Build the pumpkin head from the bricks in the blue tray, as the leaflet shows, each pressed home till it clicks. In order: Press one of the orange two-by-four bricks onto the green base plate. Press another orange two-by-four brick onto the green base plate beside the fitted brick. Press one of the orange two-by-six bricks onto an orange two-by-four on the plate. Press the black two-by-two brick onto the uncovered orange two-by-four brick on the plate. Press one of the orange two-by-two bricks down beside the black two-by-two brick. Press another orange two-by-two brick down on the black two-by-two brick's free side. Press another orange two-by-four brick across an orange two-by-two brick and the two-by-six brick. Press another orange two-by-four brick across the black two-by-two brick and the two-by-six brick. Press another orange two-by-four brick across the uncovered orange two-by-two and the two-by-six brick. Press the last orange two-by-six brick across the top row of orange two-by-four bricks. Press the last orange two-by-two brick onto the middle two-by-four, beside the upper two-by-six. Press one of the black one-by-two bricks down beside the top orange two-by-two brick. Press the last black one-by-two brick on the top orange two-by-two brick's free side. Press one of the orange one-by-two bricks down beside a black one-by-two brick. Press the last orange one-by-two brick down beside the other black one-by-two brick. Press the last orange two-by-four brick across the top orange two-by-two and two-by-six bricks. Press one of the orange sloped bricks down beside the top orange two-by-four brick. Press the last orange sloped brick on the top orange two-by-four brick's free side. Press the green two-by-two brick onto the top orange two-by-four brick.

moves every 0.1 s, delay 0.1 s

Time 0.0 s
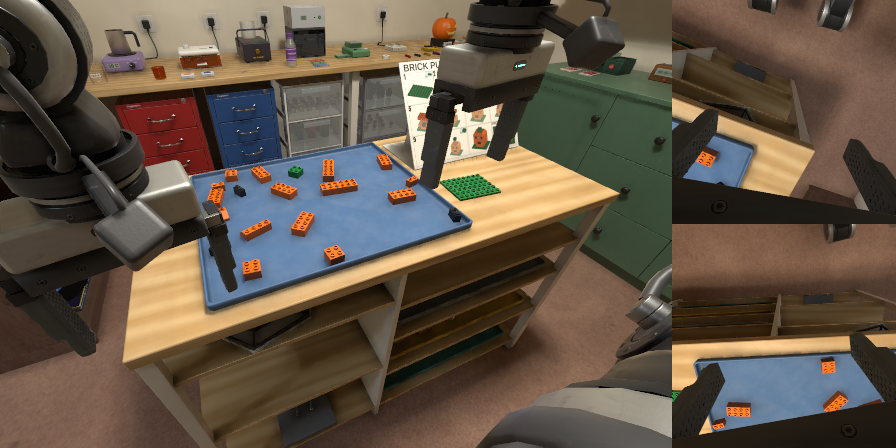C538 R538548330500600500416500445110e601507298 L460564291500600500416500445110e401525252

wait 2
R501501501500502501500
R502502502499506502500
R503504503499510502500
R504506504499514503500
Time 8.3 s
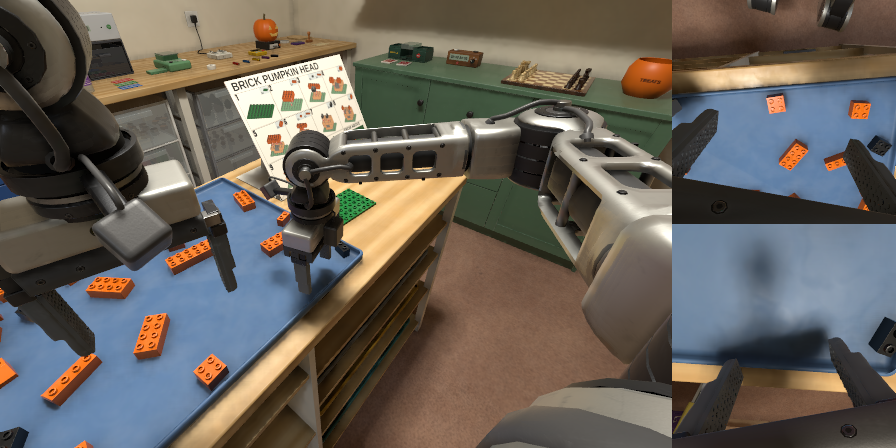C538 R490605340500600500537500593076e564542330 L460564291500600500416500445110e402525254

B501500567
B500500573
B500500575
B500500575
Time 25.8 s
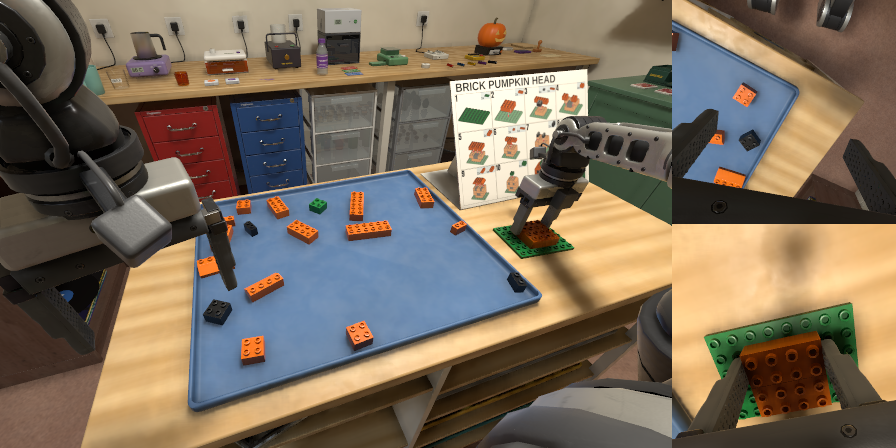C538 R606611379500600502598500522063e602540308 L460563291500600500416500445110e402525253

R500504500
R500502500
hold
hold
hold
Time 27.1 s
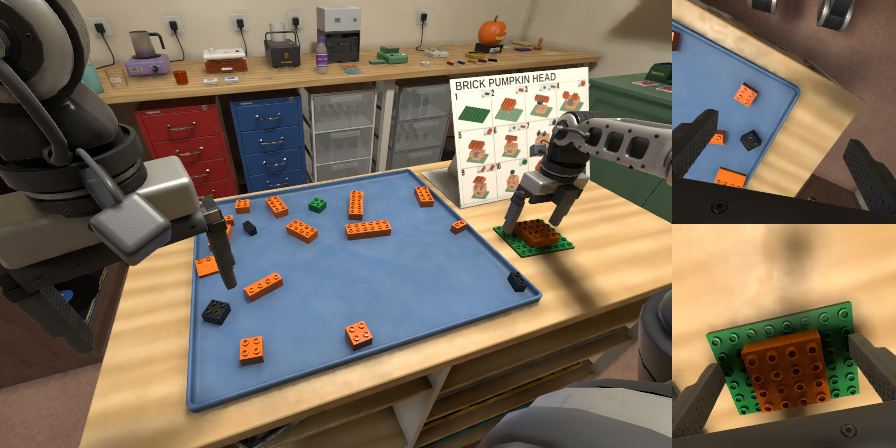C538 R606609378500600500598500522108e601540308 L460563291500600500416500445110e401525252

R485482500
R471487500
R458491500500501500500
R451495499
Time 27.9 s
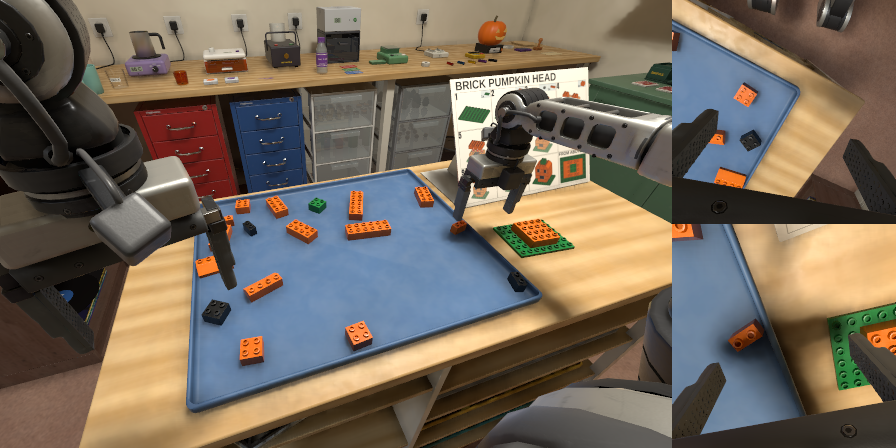C538 R574601378500600500598500521108e599540310 L460563291500600500416500445110e401525252

R449499499
R449499499
R449499500499501500500e477503519
R450499500e475504518
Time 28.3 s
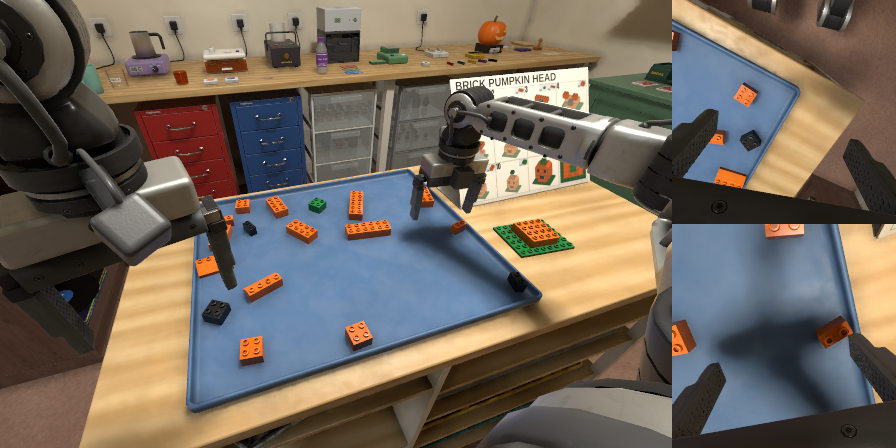C538 R551600377500600500598500520108e592543316 L460563291500600500416500445110e401525252

R450498500e474505517
R450501498
R450501499500501500500
R456503500
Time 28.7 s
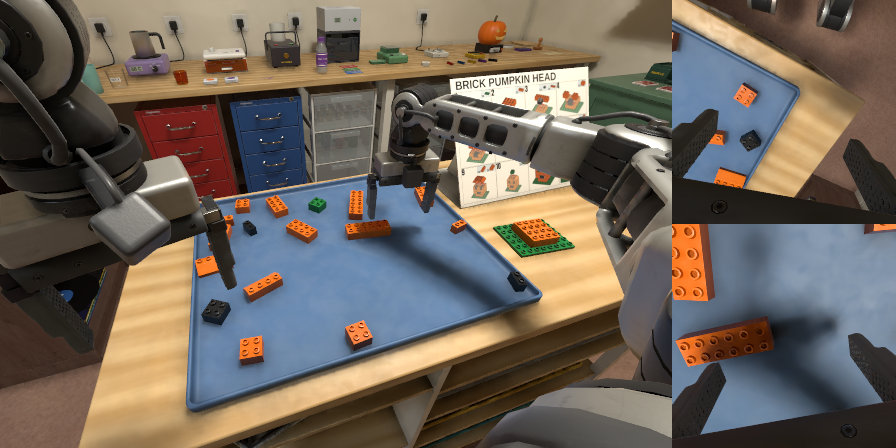C538 R529600377500600499598500519108e580544324 L460563291500600500416500445110e401525252

R466506500
R481510499
R493511500
R499507500
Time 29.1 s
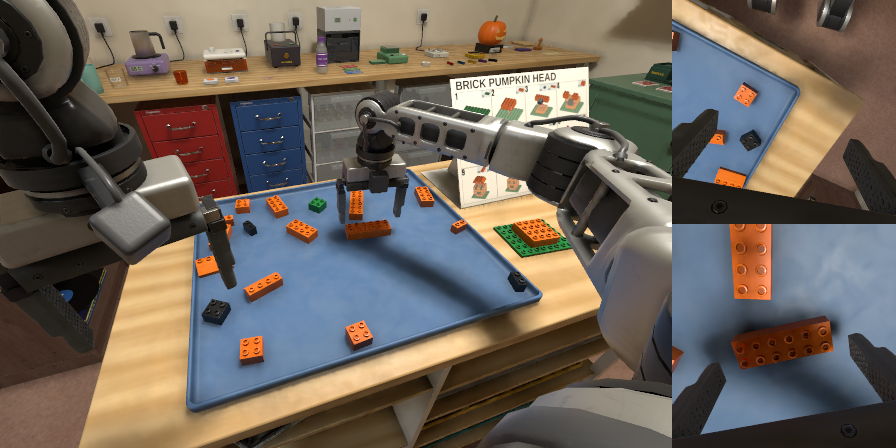C538 R517603377500600499598500518108e570547329 L460563291500600500416500445110e401525252

R500503500
hold
hold
R500507500
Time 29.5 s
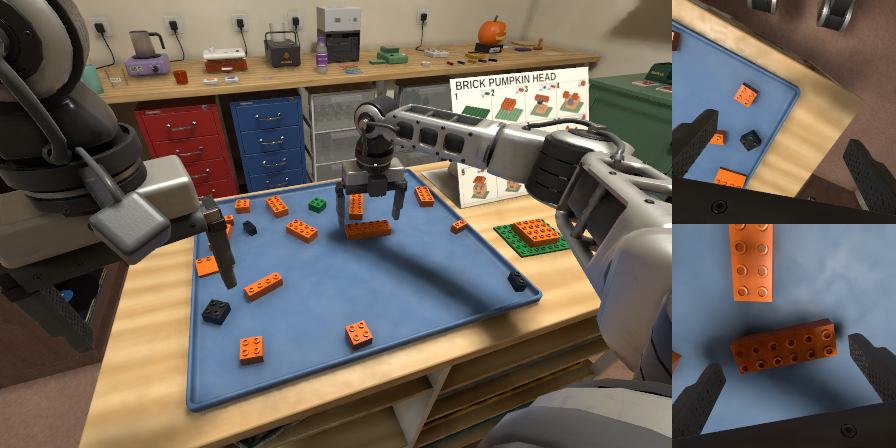C538 R517604377500600499598500518108e570547329 L460563291500600500416500445110e401525252

R500514500
R500516500
R500513500501500500500
R500508499
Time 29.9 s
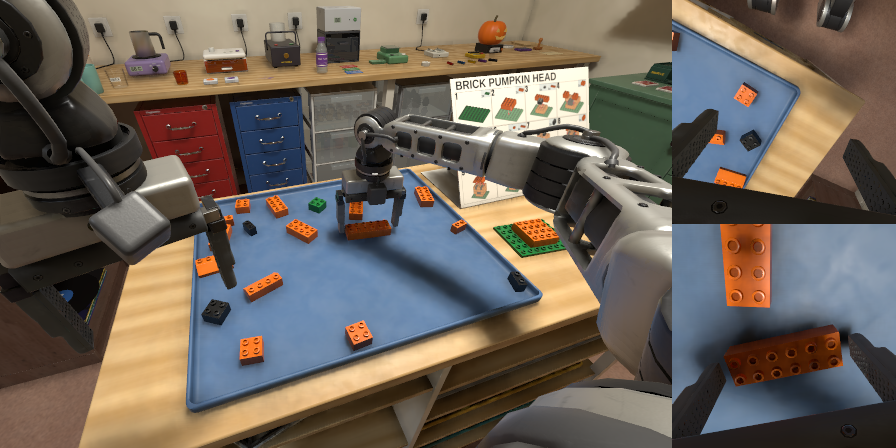C538 R517609377500600499598500518108e569549328 L460563291500600500416500445110e401525252

hold
hold
hold
R500500501500500500460
R500500501500500500460
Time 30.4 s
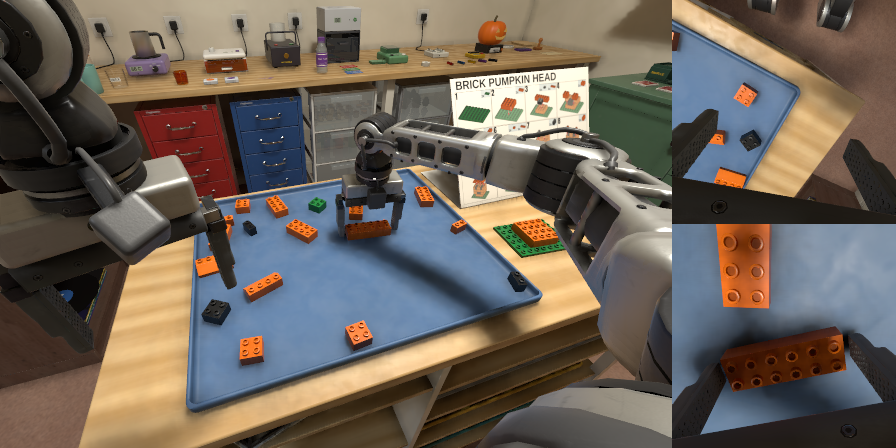C538 R517611377500600500598500518108e570550328 L460563291500600500416500445110e401525252

R500500500500500500460
R500499500500500500490
R500494500500500500490
R500486500500500500490
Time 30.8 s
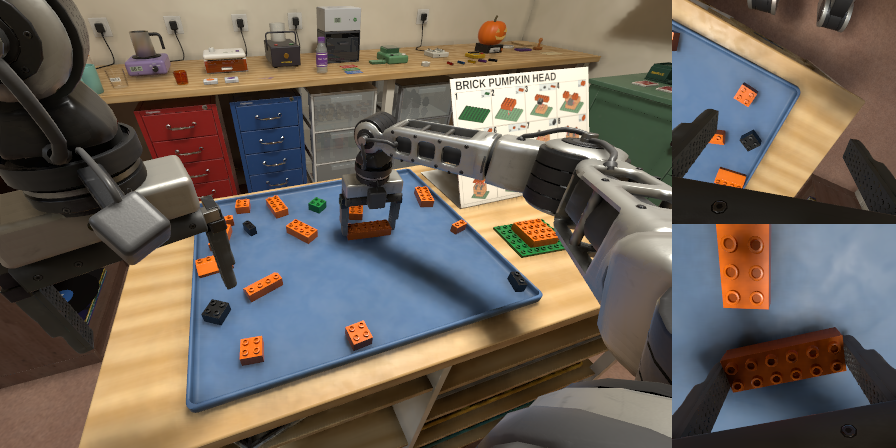C538 R517610377500600500598500518095e570550328 L460563291500600500416500445110e401525252

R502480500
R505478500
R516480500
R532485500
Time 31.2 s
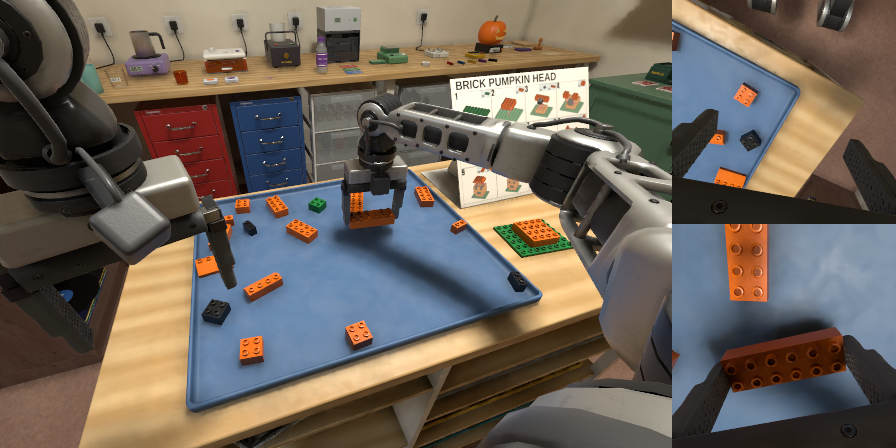C538 R519602377500600500598500518095e571547328 L460563291500600500416500445110e401525252

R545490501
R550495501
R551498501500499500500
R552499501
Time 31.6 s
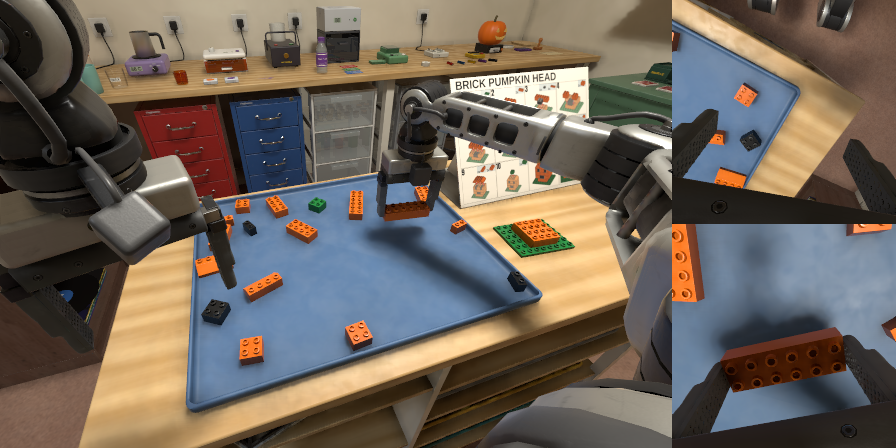C538 R538598377500600500598500519096e583544323 L460563291500600500416500445110e401525252

R553499500
R552499500500499500500
R552499501
R552499501
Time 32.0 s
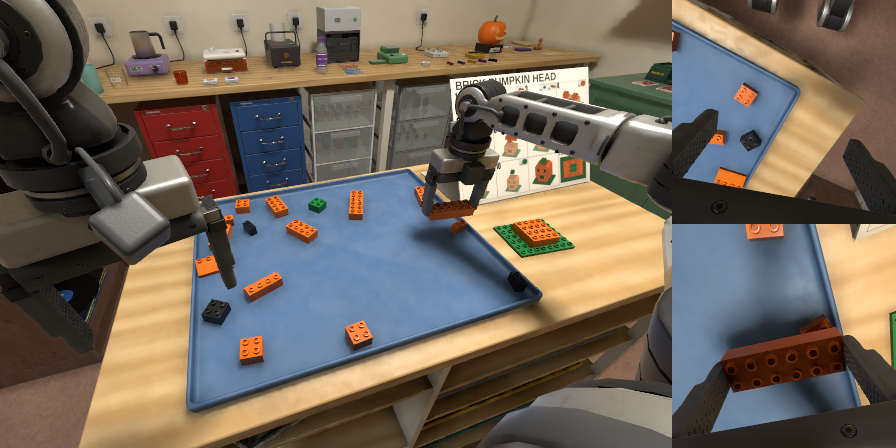C538 R561598378500600500598500520095e594541315 L460563291500600500416500445110e401525252

R552499501
R552499501
R552499501500499499500
R552500501
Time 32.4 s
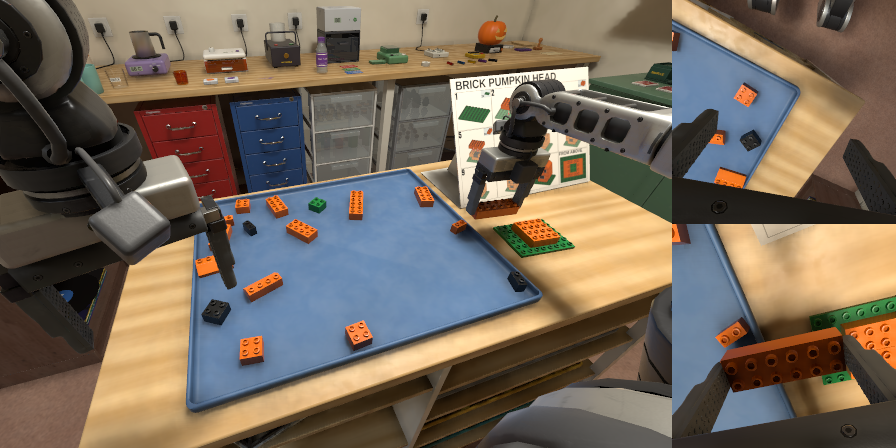C538 R584597378500600500598500520095e601539308 L460563291500600500416500445110e401525252

R548502501500499500500
R542504501
R529508500
R514511500
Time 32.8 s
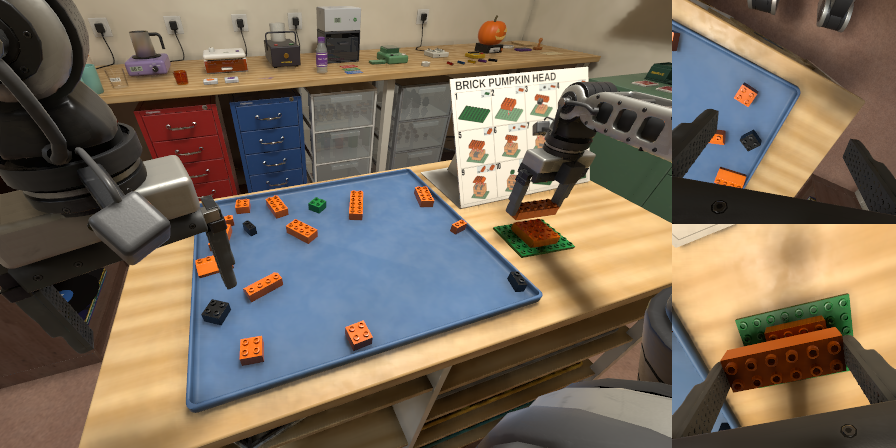C538 R604598378499600500598501522095e602538306 L460563291500600500416500445110e401525252

R504510500
R500505500
hold
hold
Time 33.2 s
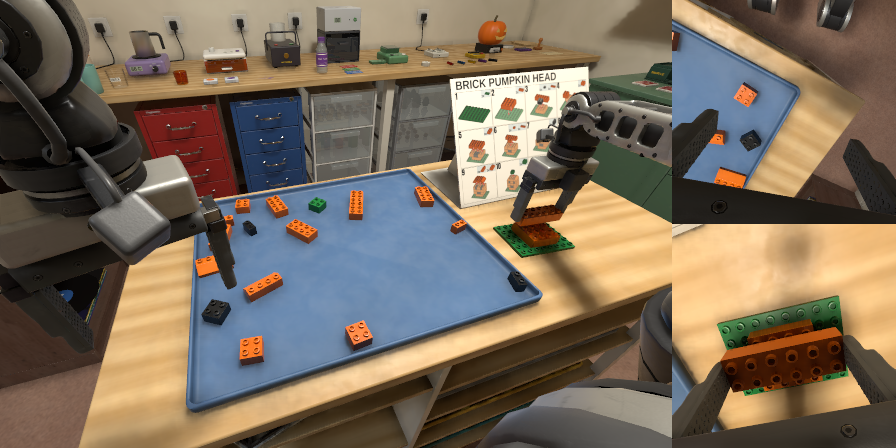C538 R606602378500600500598500522095e602538307 L460563291500600500416500445110e401525252

R499503500
R499506500499500500500
R499507500
R500506500
R500505500
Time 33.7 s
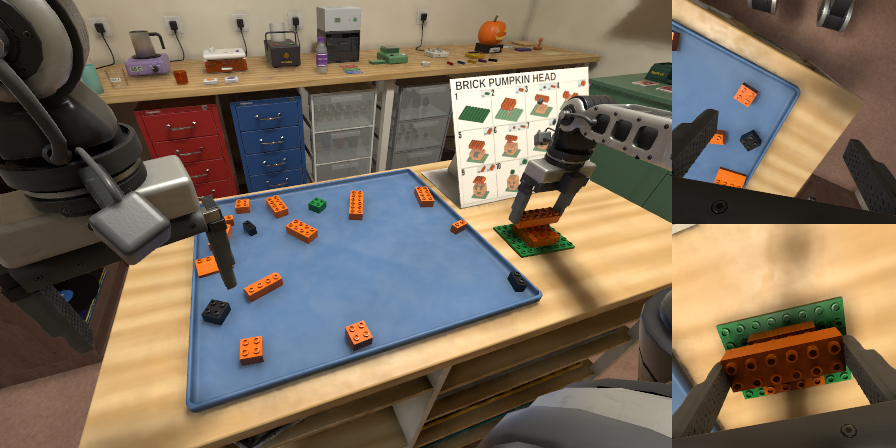C538 R606603378500600499598500522095e601539307 L460563291500600500416500445110e401525252

R500504500
R500508499
R500512498
R500516498
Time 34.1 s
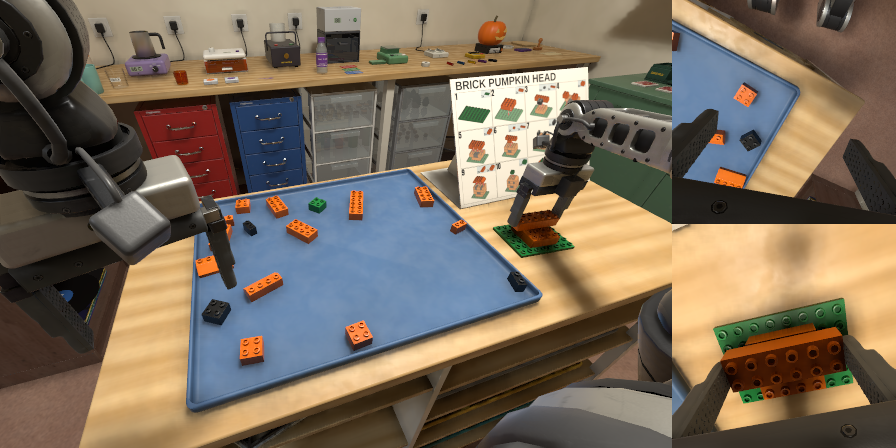C538 R606605378500600500598500522095e602539308 L460563291500600500416500445110e402525253

R499519497
R499518497
R499517498
R500510499
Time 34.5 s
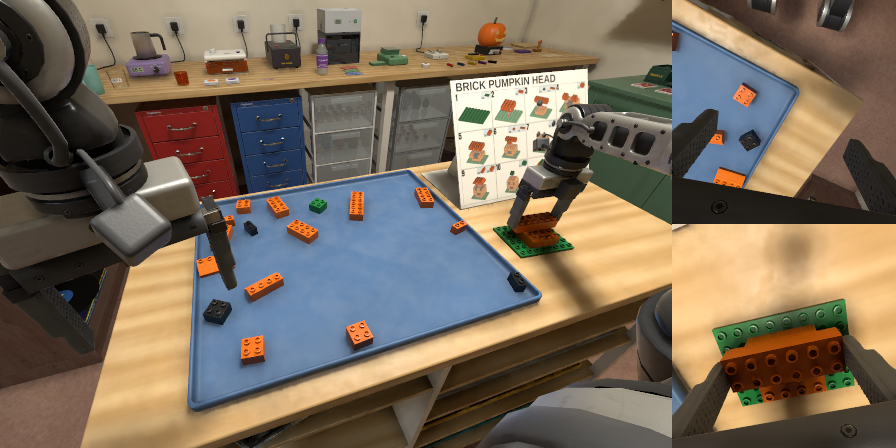C538 R606606379500600501598500521095e602540308 L460563291500600500416500445110e402525253

R500503500
R500502500
hold
hold
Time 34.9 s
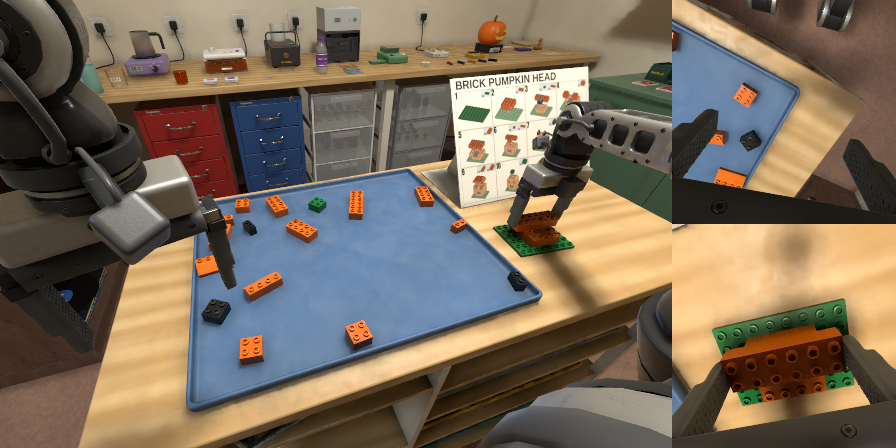C538 R606606378500600500598500522095e601539307 L460563291500600500416500445110e401525252

hold
R500500500500500500500
hold
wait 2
R500501500500500500510
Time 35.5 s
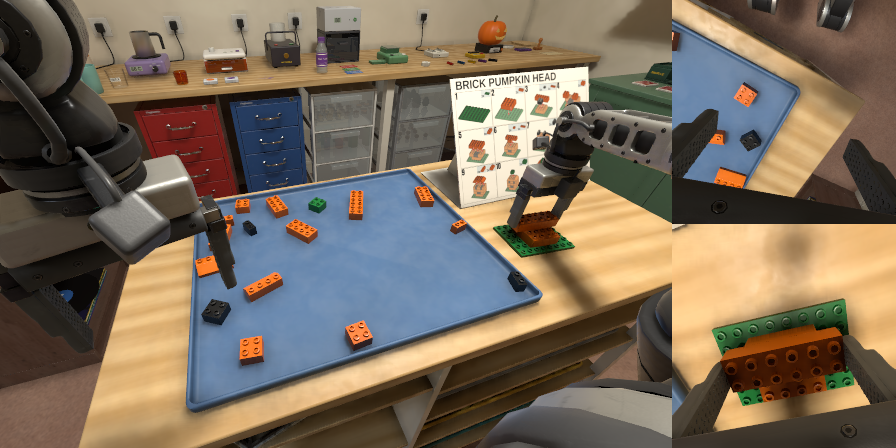C538 R606606378500600500598500522095e602539307 L460563291500600500416500445110e401525252

R500501500500500500509
R500500500
R500493500499500500500
R499484500
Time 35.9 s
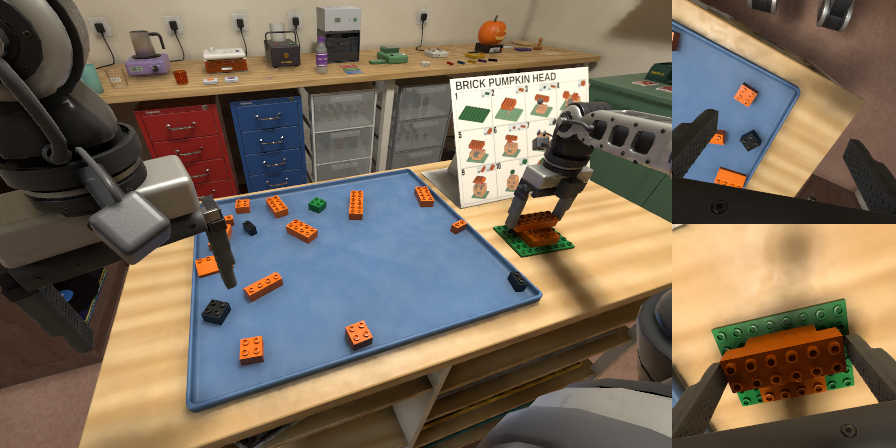C538 R606606378500600500598500522104e601539307 L460563291500600500416500445110e401525252

R493481498
R486482495500501500500
R473486490500502500500
R459492486500503500500
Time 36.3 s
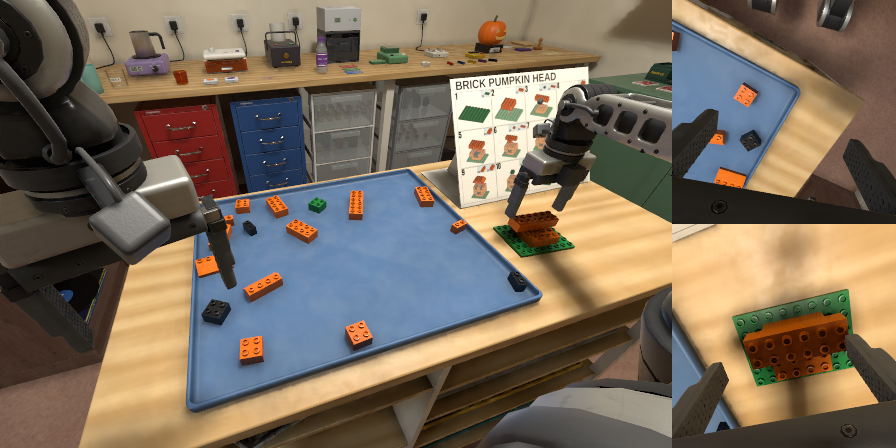C538 R601598377500600499598500521104e603538306 L460563291500600500416500445110e401525252

R452497483500504500500
R450499482500504500500
R450500482499504501500
R450501482499505501500
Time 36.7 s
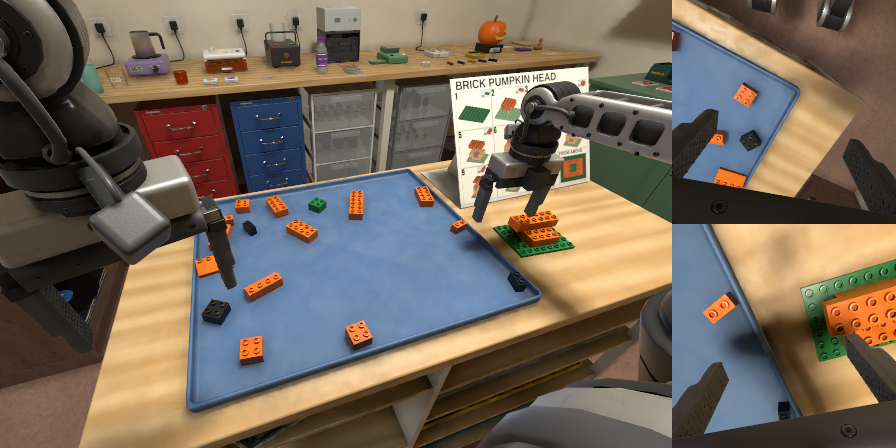C538 R580596369501600500599499515104e605536302 L460563291500600500416500445110e401525252

R449502482500505500500
R449501482500504500500
R450501483499504501500
R450501483499504501500
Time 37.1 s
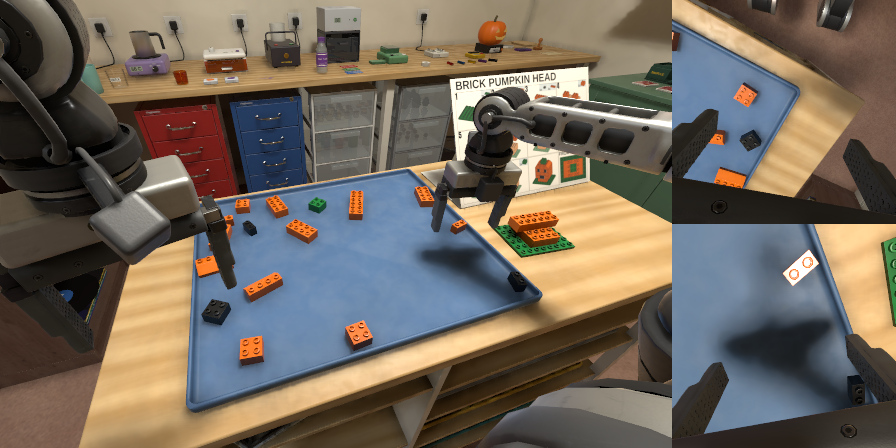C538 R561597362501600500600499509104e603537305 L460563291500600500416500445110e401525252

R450501483500504500500
R450501482500504500500
R450501482500504501500e479508520
R450500482500504501500
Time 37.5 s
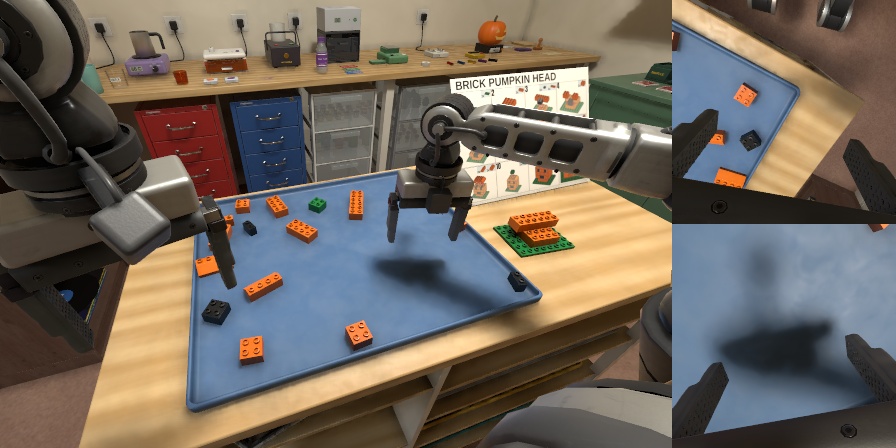C538 R536597354500600499600500502104e597542312 L460563291500600500416500445110e401525252

R450500483500504500500
R450501483499505500500
R449501483500505500500
R450500482500504500500
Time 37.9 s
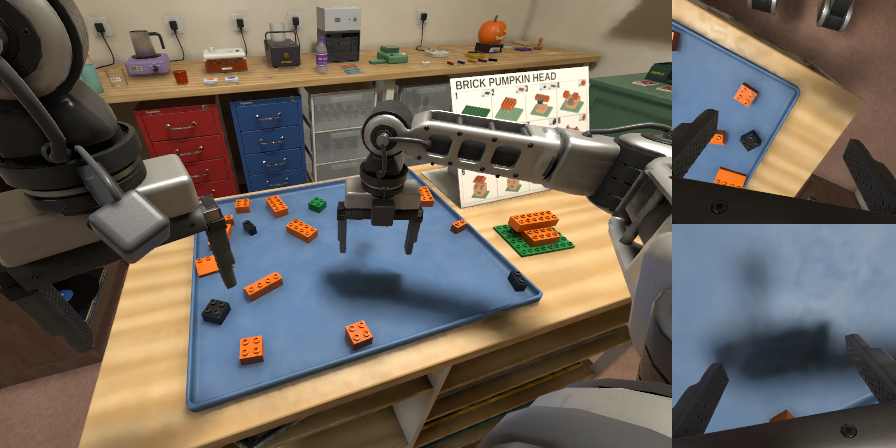C538 R517597347500600499600500497104e584546322 L460563291500600500416500445110e401525252

R450501482500504501500
R450501483500504501500
R450501482500504500500
R450501482500504500500
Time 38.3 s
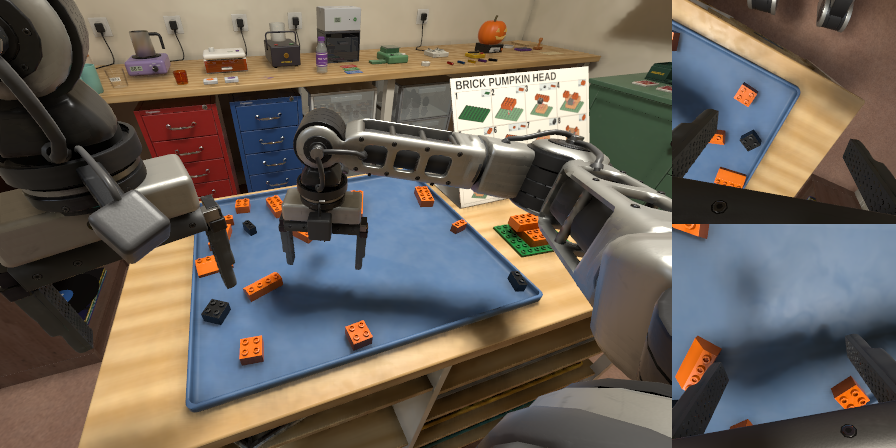C538 R492597338500600499599500490104e566551329 L460563291500600500416500445110e401525252

R450501483500504500500
R450500482500504500500
R450501482500504501500
R450502483500504501500
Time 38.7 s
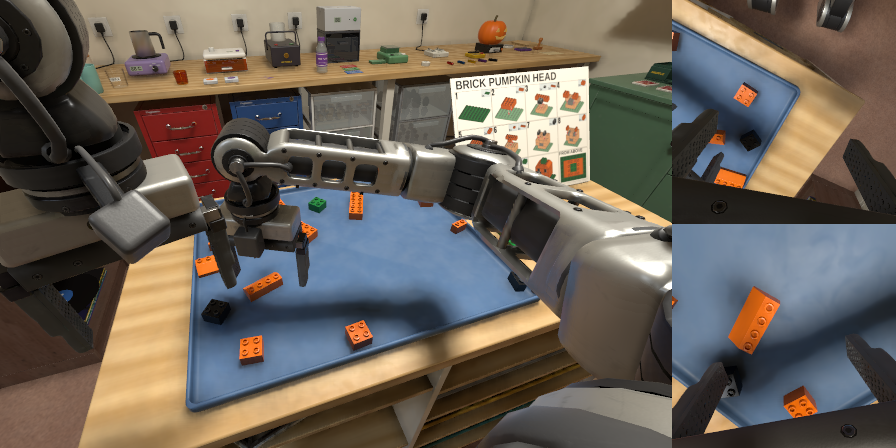C538 R470598330500600499599499483104e544553332 L460563291500600500416500445110e401525252

R455504484500504500500
R462506486500503500500
R476510491
R490512497
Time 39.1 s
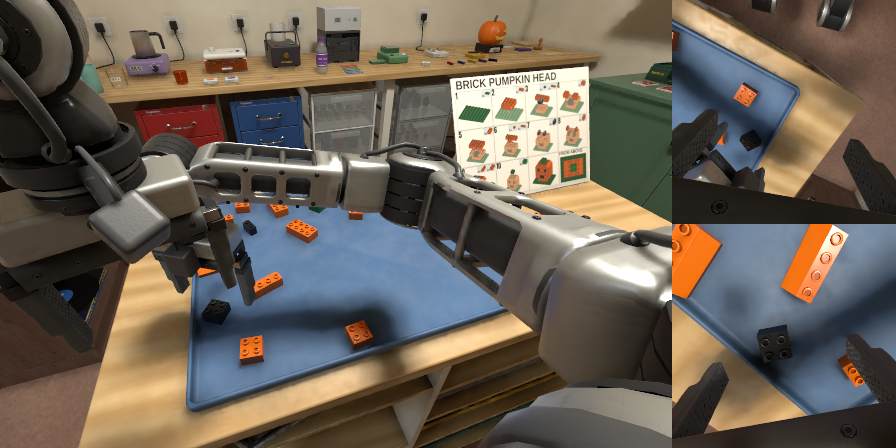C538 R451600324500600499598499478104e524554329 L460563291500600500416500445110e401525252

R498509500
hold
hold
R500500500
R500500500500501500460
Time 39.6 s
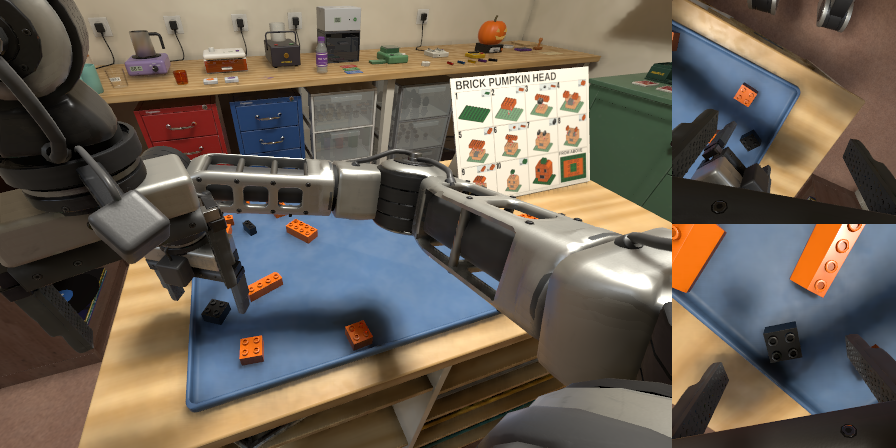C538 R450603324500600499598500478104e522556328 L460563291500600500416500445110e401525252

R500500500500500500460
R500500500500500500460
R500500500500500500478
hold
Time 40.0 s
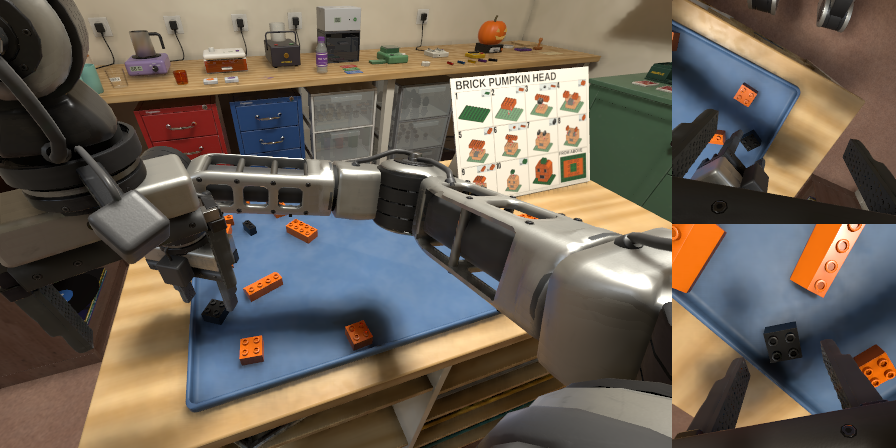C538 R450603324500600499598500478058e522556328 L460563291500600500416500445110e401525252

hold
hold
R500503501501501500500
R501508502501502500500
R501512501500502500500
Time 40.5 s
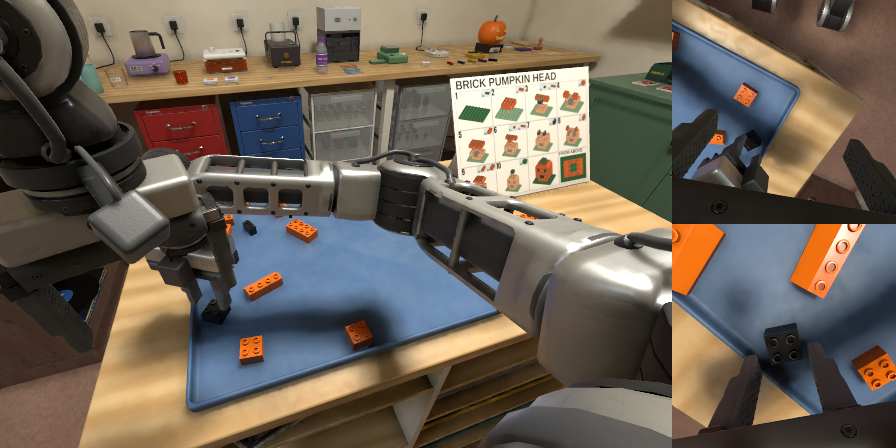C538 R450604324500600500597500477042e522556328 L460563291500600500416500445110e401525252

R500514501500502501500
R500514501
R500511501
R500506500
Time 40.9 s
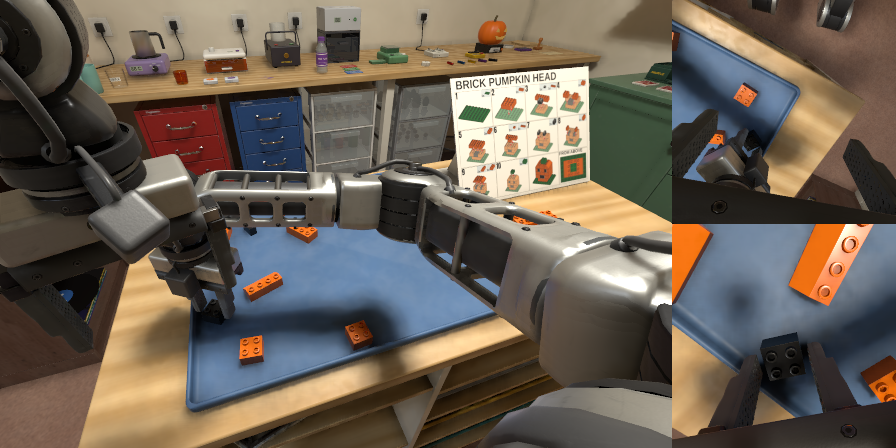C538 R450610324499600500597501475042e523559327 L460563291500600500416500445110e401525252

hold
R500500500
hold
R500500500500500500460
R500500500
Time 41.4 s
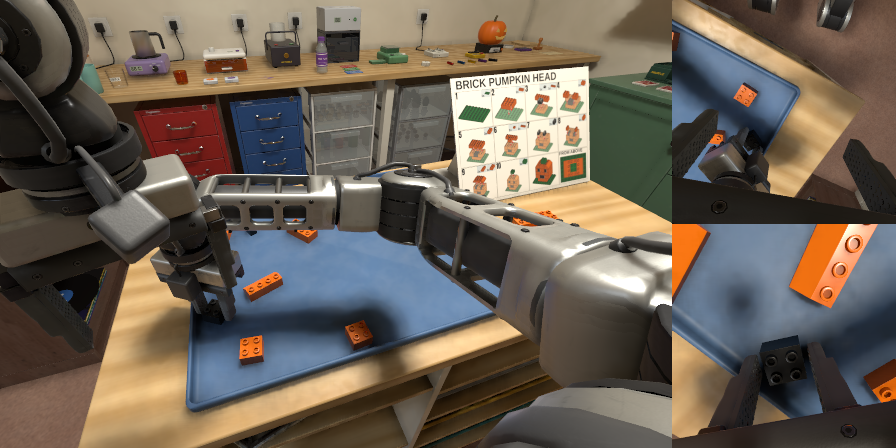C538 R450611324499600500597501475042e523559327 L460563291500600500416500445110e401525252

hold
hold
R500499500
R500492500
R500482500
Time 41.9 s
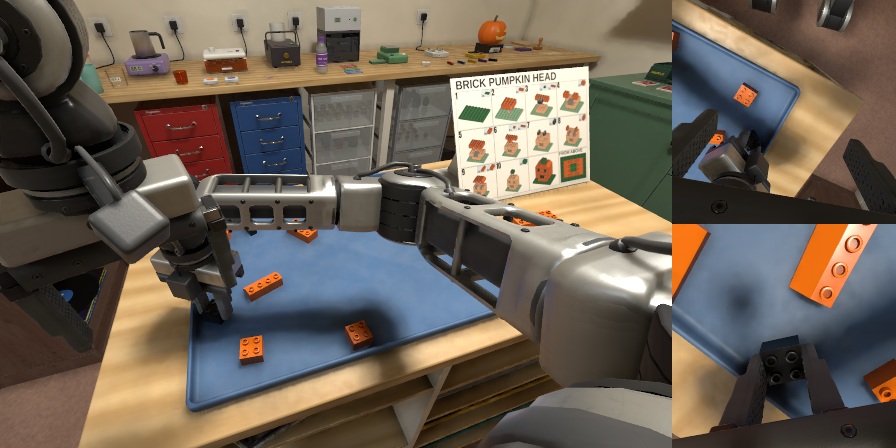C538 R450610324499600500597501475031e523559327 L460563291500600500416500445110e401525252

R503477501
R508477502500499499500
R522482506500498499500
R537487511500497500500
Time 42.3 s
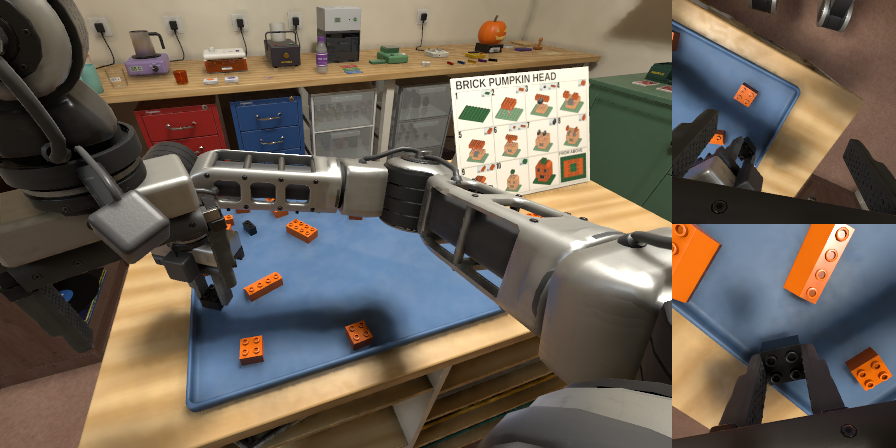C538 R453601325500600500597500476031e524555328 L460563291500600500416500445110e401525252

R547492514500496500500
R551496514500495499500
R551497515500495499500
R551498516500496500500
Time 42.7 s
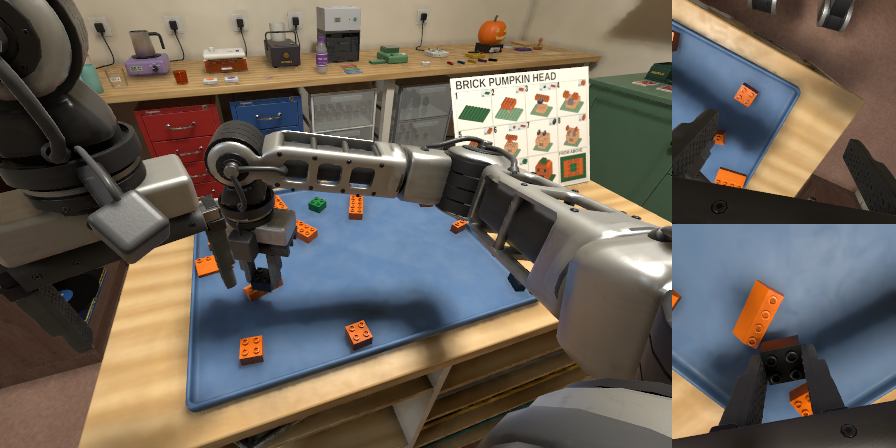C538 R474598331500600501598500482031e542554332 L460563291500600500416500445110e401525252

R552499515499496500500
R552498515499495499500
R551498515500495499500
R551498515500496500500
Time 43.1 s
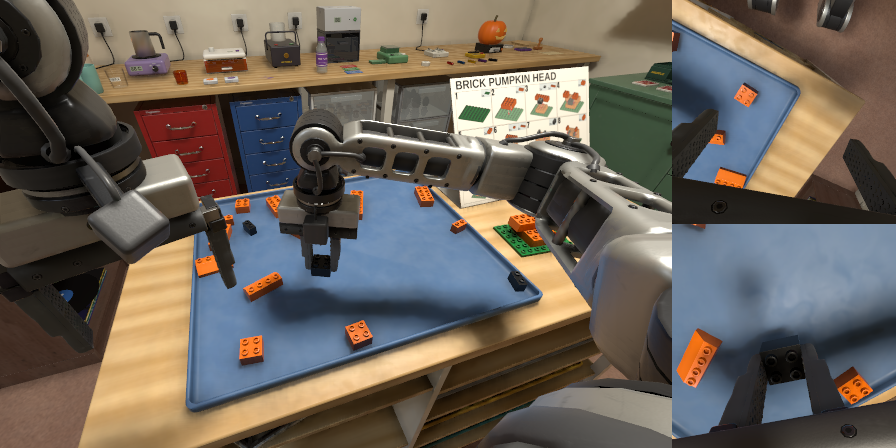C538 R496597338500600500599500489031e565551329 L460563291500600500416500445110e401525252

R552498515500496500500
R552498515500496499500
R551498515500495499500
R551498515500495500500
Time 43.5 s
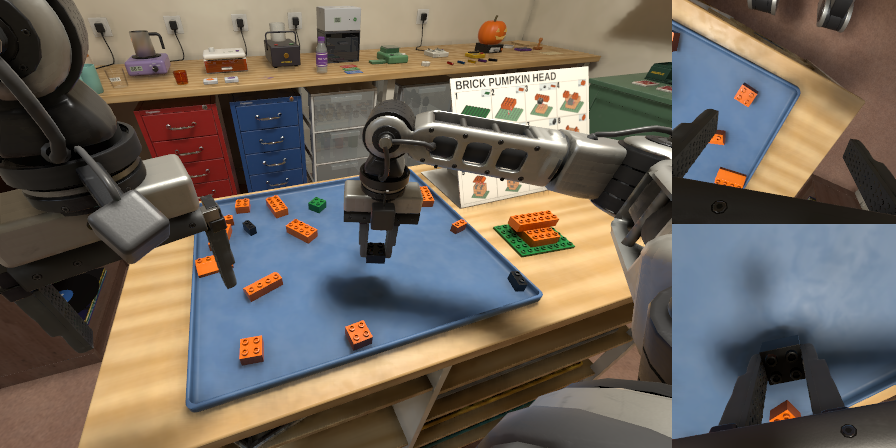C538 R519596344500600500600500495031e585547321 L460563291500600500416500445110e401525252

R551498515500496500500
R551498516500496500500
R552498516500496499500
R552498515501495499500
